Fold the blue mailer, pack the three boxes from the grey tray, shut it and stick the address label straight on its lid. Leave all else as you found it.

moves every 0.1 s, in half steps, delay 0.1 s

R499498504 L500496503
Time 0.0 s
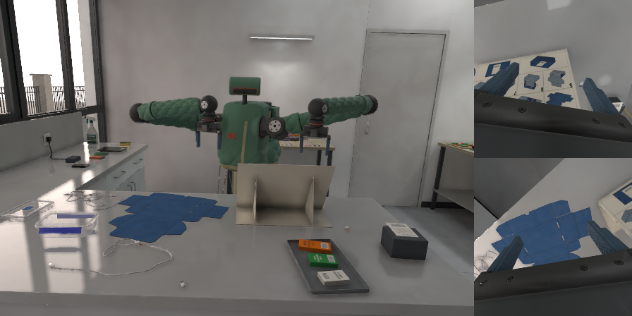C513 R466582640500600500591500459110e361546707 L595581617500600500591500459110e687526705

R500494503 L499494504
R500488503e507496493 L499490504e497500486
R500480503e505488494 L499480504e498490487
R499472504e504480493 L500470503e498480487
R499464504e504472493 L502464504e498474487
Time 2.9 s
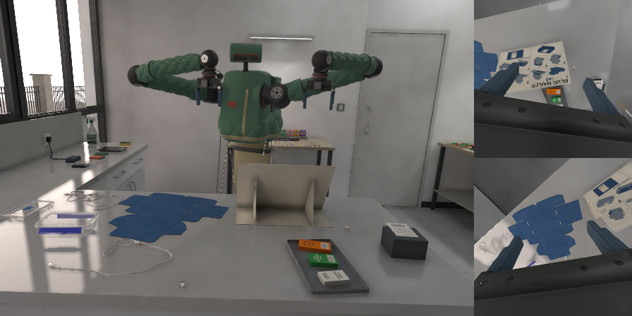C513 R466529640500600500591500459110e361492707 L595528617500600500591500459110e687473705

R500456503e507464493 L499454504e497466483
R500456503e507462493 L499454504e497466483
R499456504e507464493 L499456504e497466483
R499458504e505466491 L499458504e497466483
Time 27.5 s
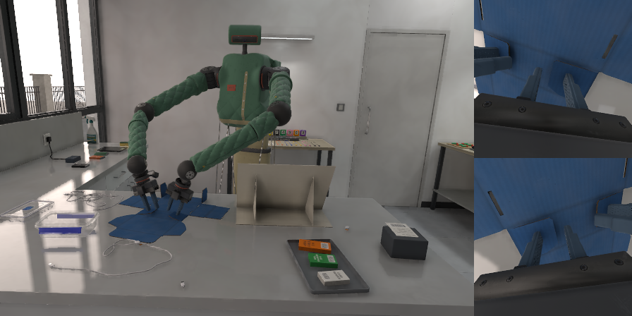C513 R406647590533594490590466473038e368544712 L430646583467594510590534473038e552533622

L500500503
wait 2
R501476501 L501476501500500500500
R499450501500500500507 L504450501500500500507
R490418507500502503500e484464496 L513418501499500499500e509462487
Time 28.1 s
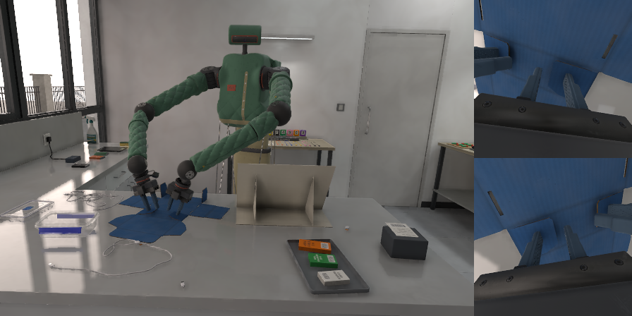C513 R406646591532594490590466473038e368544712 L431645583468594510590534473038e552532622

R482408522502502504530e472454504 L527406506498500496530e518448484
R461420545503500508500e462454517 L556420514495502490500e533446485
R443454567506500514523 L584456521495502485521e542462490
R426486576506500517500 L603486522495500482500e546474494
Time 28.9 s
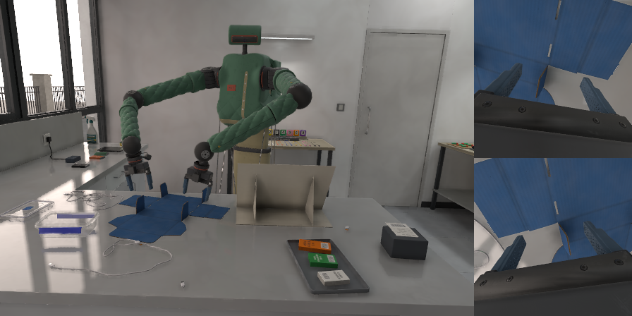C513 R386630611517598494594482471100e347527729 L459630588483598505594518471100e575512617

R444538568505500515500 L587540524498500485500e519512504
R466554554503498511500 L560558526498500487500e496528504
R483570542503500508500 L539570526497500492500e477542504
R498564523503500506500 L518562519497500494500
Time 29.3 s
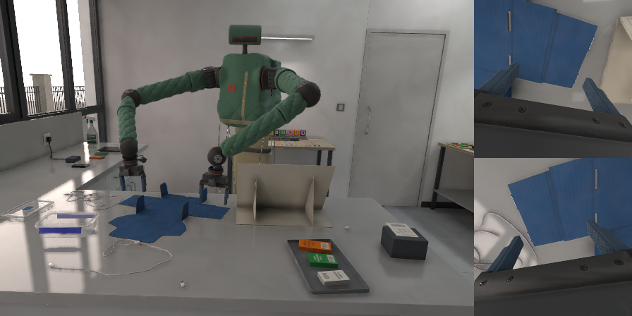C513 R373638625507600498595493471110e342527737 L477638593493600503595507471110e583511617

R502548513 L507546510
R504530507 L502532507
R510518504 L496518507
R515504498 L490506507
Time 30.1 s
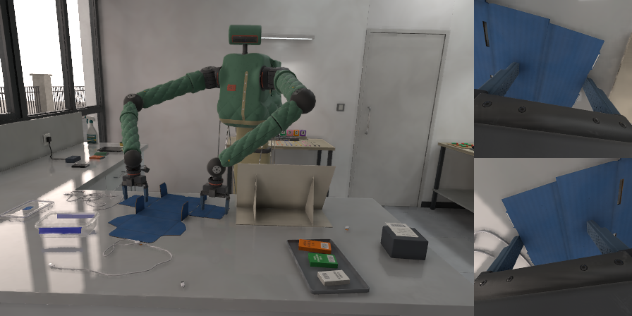C513 R375651628503600499596497471110e345533736 L477650596497600501596504471110e578518618

R515464498 L492466506
R523454496 L486456509e484488496
R528452493 L476450511
R538454492 L466450512
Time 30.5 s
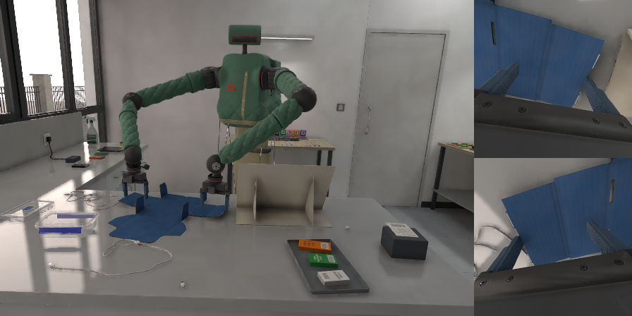C513 R375645627503600499595497470110e343530737 L476645596497600501596503471110e579514617

R541458489e512492476 L462458514
R539466490 L466466512
R525480493 L479480508
R497498503 L508500500
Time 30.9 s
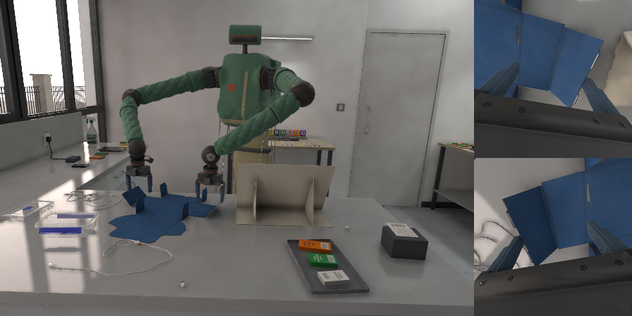C513 R381636626502600499595498470110e343526735 L471636598498600501596502471110e576510616

R475514509 L532514492
R465534514 L542534490e514528505
R469544512 L537546493e503534506
R481548509 L523548496e485540505
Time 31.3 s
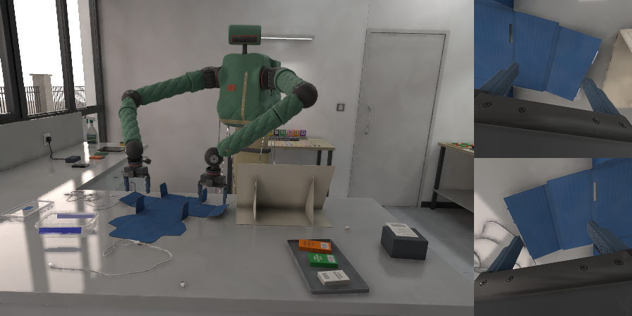C513 R377640627504600499596496471110e342528737 L475640597496600501596504471110e580512617

R492542503 L511544500
R504526501 L497528503
R511510500 L490510505500500500500
R518484495 L485484508
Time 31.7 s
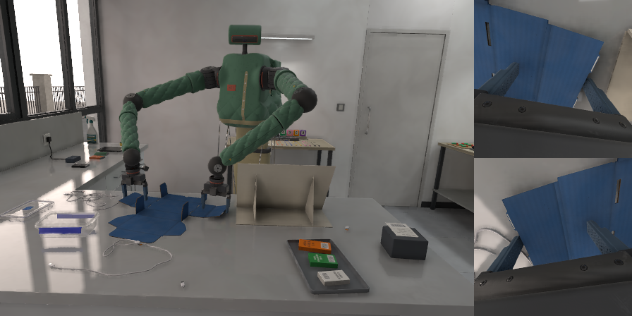C513 R374649628504600499595496471110e344533737 L478649596496600502596504471110e579517618

R524468495 L483468509
R532456492e510488474 L473456511
R539452490 L465452514502500504500
R549452488497500494500 L455452516502500507500e473492497
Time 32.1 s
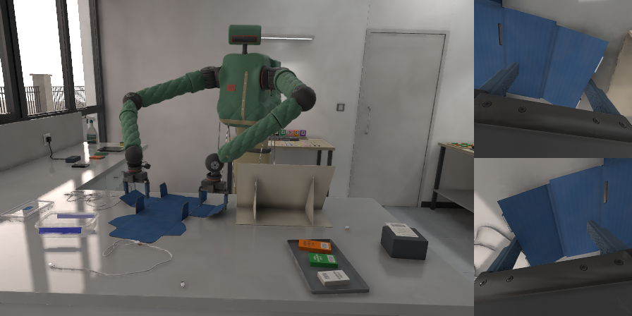C513 R377644627503600499595497470110e343530736 L474644597497600501596503471110e578514617

R553456487497500492500 L452456516503500508500e470492497
R556454484497500489500 L445452517503500511500
R560450482497500486484 L444450519503500514484
R562446484495500482500 L444446522505502518500
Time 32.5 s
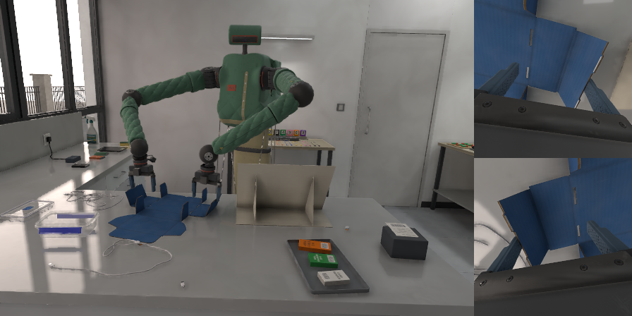C513 R387635624507600498595493470110e343527734 L465634600493600503596508472110e575510616

R563446485492500476460e508506488 L443444523506502522460
R567452484491500472460 L438454522508500527461
R571464479489500471460 L431466524510500531463e490534505
R574488479492500473476 L431488524509500528500e476542505
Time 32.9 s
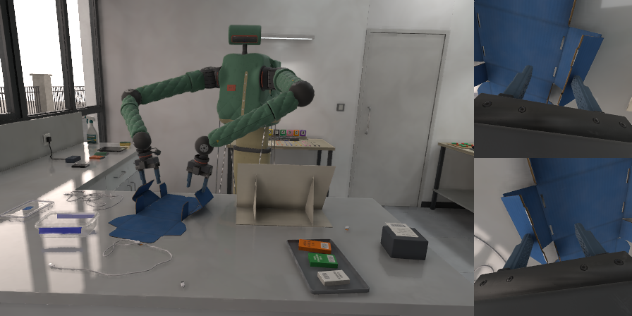C513 R399625620522597493593477471065e343526735 L452624604478597507593523472062e576510616

R570506481494500478489 L434504521506500522491
R559514484495500485500 L445514517505500515500
R536512490497500492500 L464514513503500508500
R520506496 L482506508
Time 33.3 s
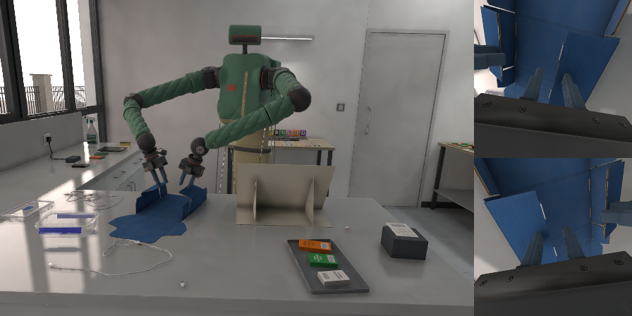C513 R413625616537592489588461473034e346533733 L439624608463592512588539473034e572517617

R510502501
L502496504499500501500
hold
L503498503
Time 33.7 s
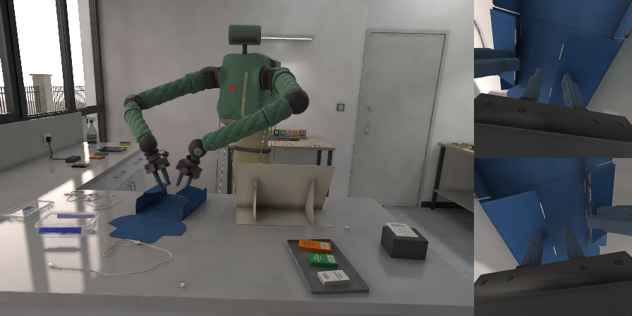C513 R416626615539591488587460473034e347534733 L436625608461591512587541473033e571518618

hold
R501498501
R494488503 L507488501
R486468506 L518470498500500497500
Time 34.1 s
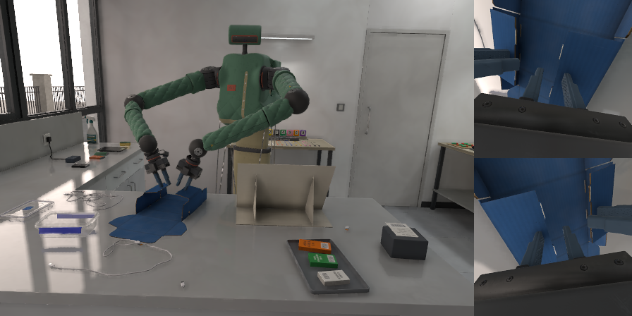C513 R416626615539591488587460473034e347534733 L436625609461591512587541473033e571518618

R475446512502500504500e489472500 L531448493498500496500e515474498
R464428521502500507500e482458508 L541430492498504496500e524462495
R463432539502500510466 L538440494494514495540
R477466569505500513500 L526478502491530495540
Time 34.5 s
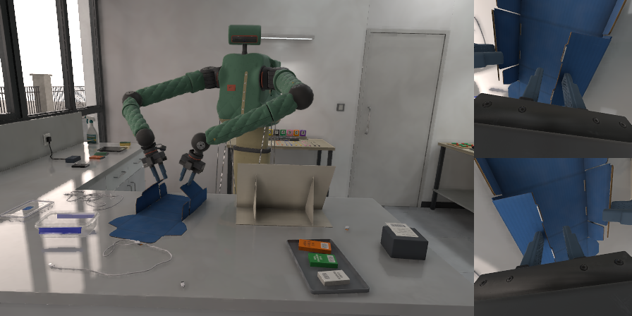C513 R410616617536592489588462473034e343527736 L441616607464592512588538472034e576511617

R490500592506500517500 L505516510488546492540
R496518603506500520500e480488533 L486536512488554492527
R501526605506498520500e483490530 L475540512486558492500
R506534602506498520500e490500526 L475542512486558492500e424526503
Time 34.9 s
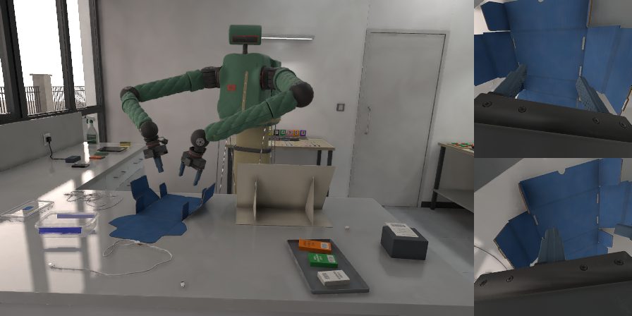C513 R407614635525596492592473471000e336522746 L443617608472595514577531445086e573511616

R512546593506500520500e498512514 L475542512486558492500e421526506
R517564584508500521500e506524500 L476542511484558493500e421528508
R518580563506500520500e518536481 L478544512484558493500e421530511
R511588538506500520500e526542467 L478542509486558492500e423528513
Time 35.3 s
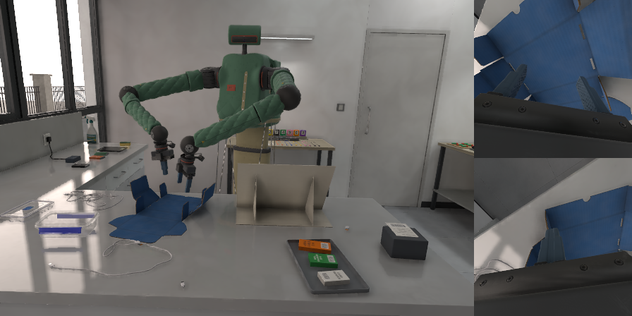C513 R408624654511599496595488471000e334523752 L437626610483598514548520415086e559515617

R505576518505500515500e526538464 L482544508486558492500e426530515
R503550508505500510500 L487548505486558492500e435530516
R500520503 L494548503486558492500e438528516
R502506504500500503500 L499548504484558493500e444526516
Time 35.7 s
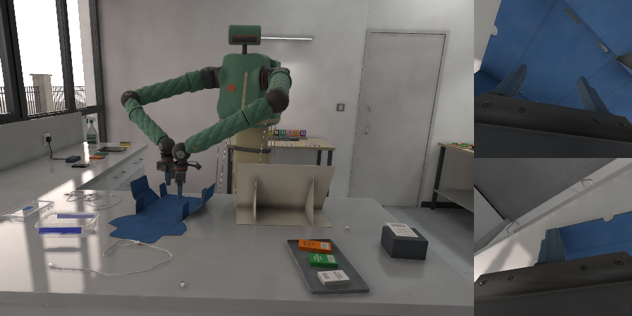C513 R410640659501600500596499471000e337529747 L433637612494599509510509401086e547518619

L502546504488548495500
L500540503490536496500
L501536501494520497500
L503530500
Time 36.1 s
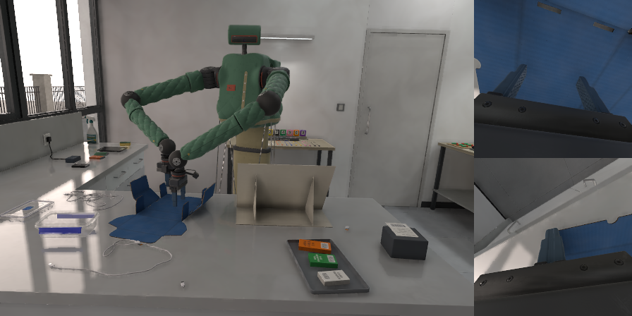C513 R409641659500600500596500471000e338529747 L432647612500600501474501403086e539522621

L503528500
R503498500 L503524503
L503526503500500500500
hold
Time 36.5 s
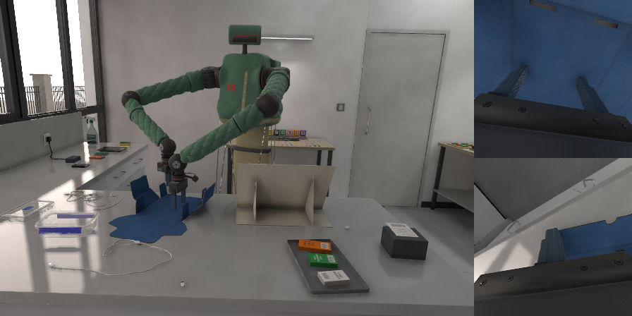C513 R410641659500600500596500471000e338529747 L432650612500600500471500404085e537525622

L503528503
hold
hold
hold
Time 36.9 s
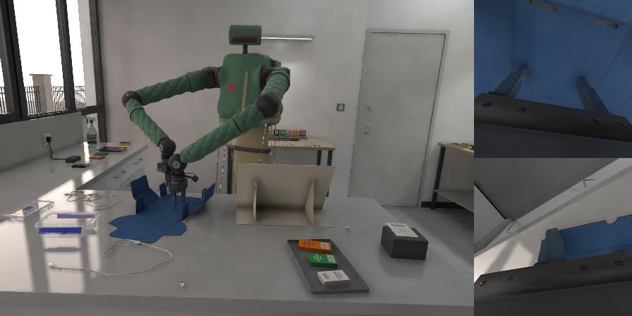C513 R410641659500600500596500471000e338530746 L432650612501600500471500404085e537525623

hold
R500496500
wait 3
R500496494
R498492487
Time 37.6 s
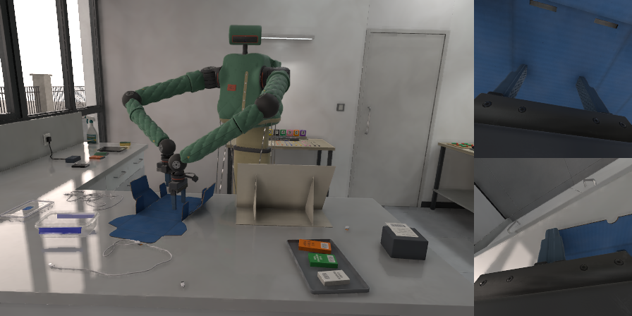C513 R409641659500600500596500471000e338530746 L432650612501600500471500404085e537525623

R498484479
R496476472500498500500
R492468465
R490464458
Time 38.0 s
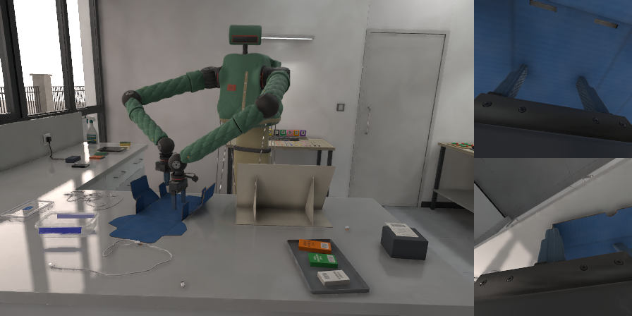C513 R408638655500600500596500472000e339529745 L432650612501600500471500404085e537525623

R488464451
R488472445e514488464
R488484445
R487492444
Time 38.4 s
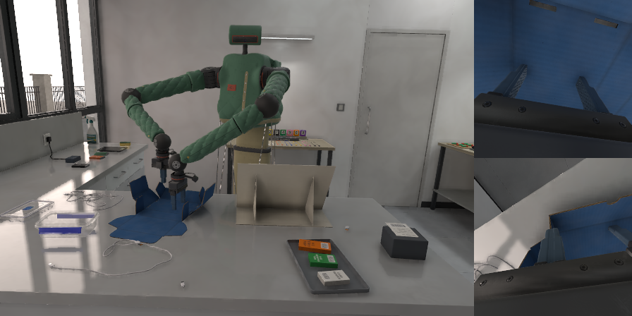C513 R406631645500600500596500472000e340525740 L432650612500600500472500404085e537525623

R487504444
R488512445
R489516454
R493514466
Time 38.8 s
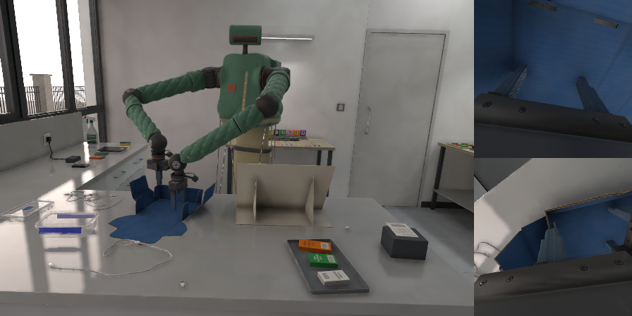C513 R403631633500600500596500472000e343526734 L432650612500600500472500404085e537525623

R497490486e509496484
R497464497e500482492
R489458473e506484481
R482472443e524498460 Le485524510
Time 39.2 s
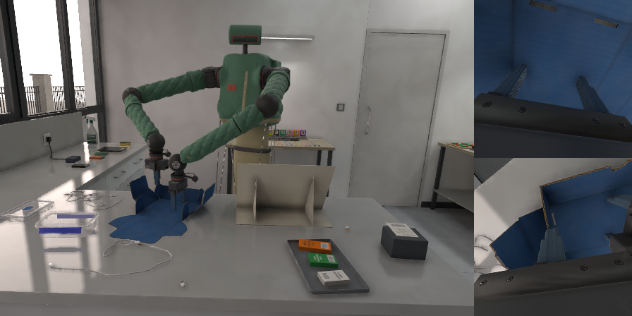C513 R402628630500600500596500472000e344524732 L432650612500600500472500404085e537525622

R476486412e542506441
R472494395e554512430
R471498391e564516423
R469498392e571518418
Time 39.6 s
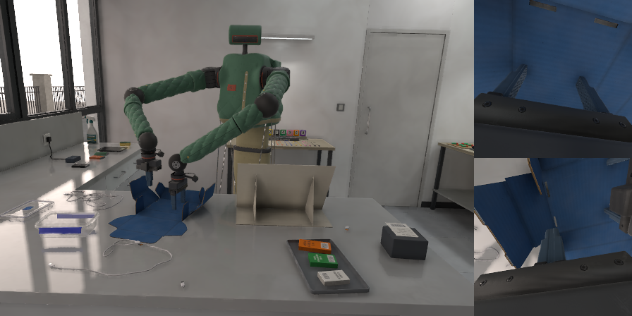C513 R396626611500600500596500472000e350524722 L432650612500600500472500404085e537524622

R470498395e577522421
R470502395e586524419
R474520410e593532420
R478538427
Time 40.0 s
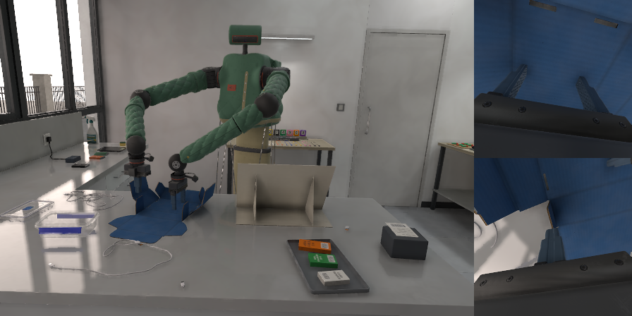C513 R389627589500600500596500472000e364526708 L432650612500600500472500404085e536524622

R486558459
R492564488
R499544510
R504516520494500503500
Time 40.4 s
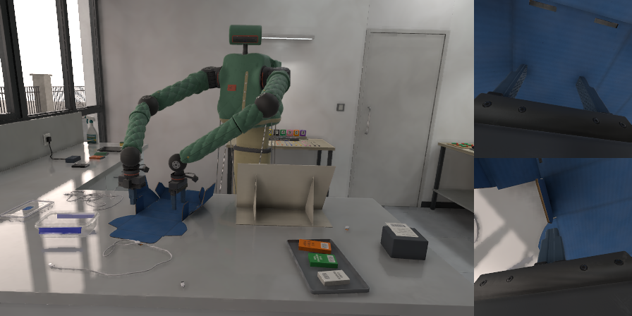C513 R387638581500600500596500472000e377534699 L432650612500600500472500404085e536524622

R507486528490500505500
R510472534487500505500e458482527
R513468536486500503500
R516474542487500502500
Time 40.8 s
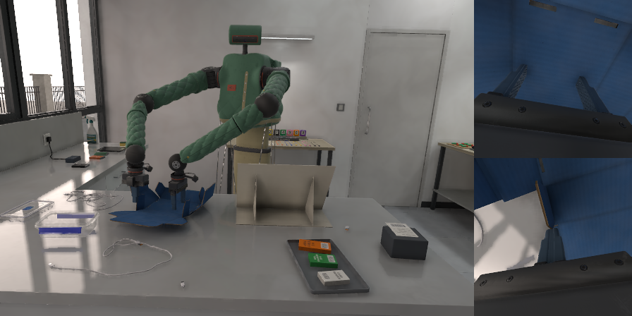C513 R388635586497600492596501472000e369532705 L432650612500600500472500404085e537524622

R516478548489500503500
R517484549487500505500
R519492550487500505500
R519498550489500503500e474498531
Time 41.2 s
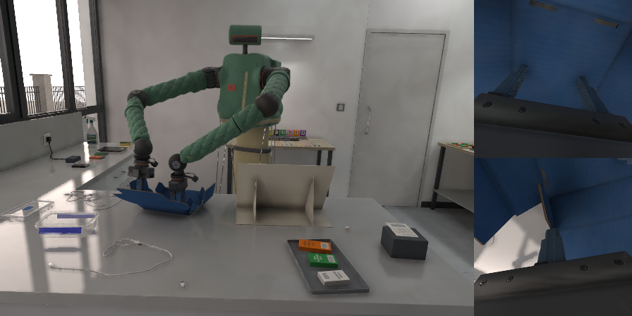C513 R391630594494598481596501471000e358527715 L432650612500600500472500404085e537524622

R519506550487500502500e476502532
R517510549486500503500
R519518547487500505500
R517522540489500503500
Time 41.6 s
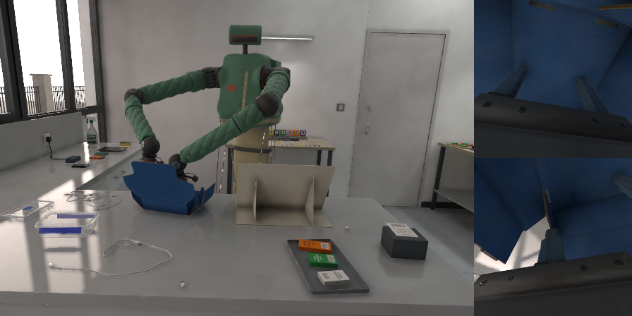C513 R394630604491595471596500471000e350525724 L432650612500600500472500404085e536524622

R512522531493500502500
R508520518496500502500
hold
hold
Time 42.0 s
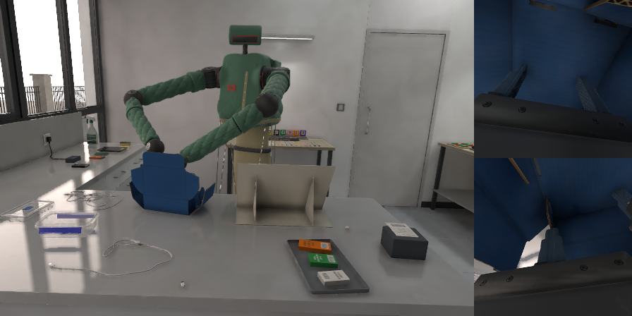C513 R396633610490593466596500471000e347528729 L432650612500600500472500404085e536524622

R500508500
hold
L504524504
L506504505
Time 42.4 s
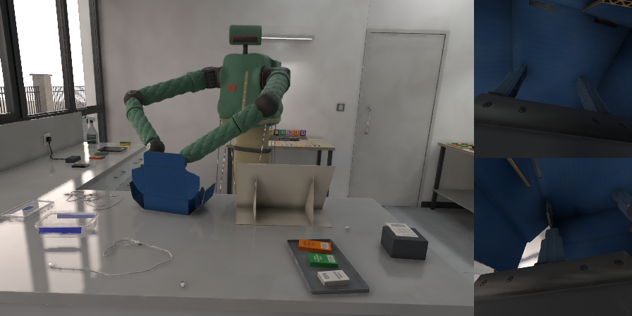C513 R396633610490594466596500471000e347528729 L432650612500600500472500404085e536525622

L509478505
L516436507e519466488
L520398508500500500460e528440482
L534390513499498501460e540436480
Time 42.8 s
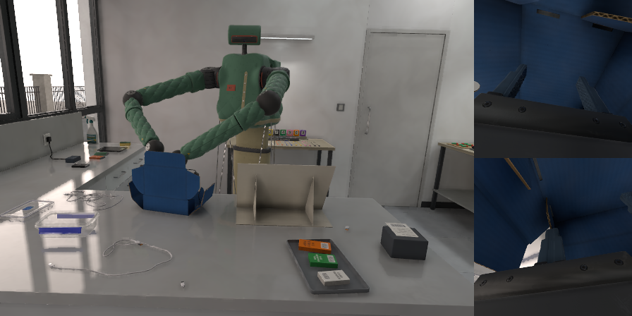C513 R396633609490594467596500471000e347528729 L433643612501600500471500404086e539521621

L550406522500500500460e549446483
L573430530500500500471e563458485
L589454537e573472489
L595482536e572486493
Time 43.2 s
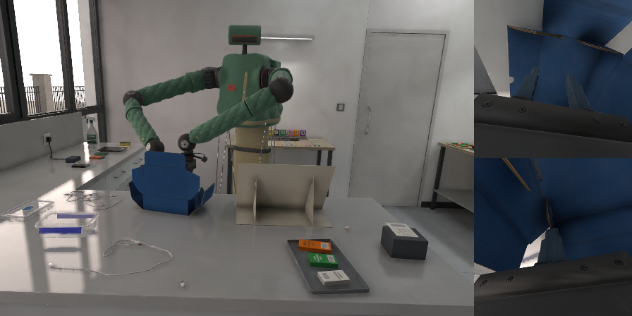C513 R396633609490593466596500471000e347528729 L445625617500600499472499404044e552506616

L585502530e559502498
L557518518e533516500
L527526503e506526503
L505522488e487522502
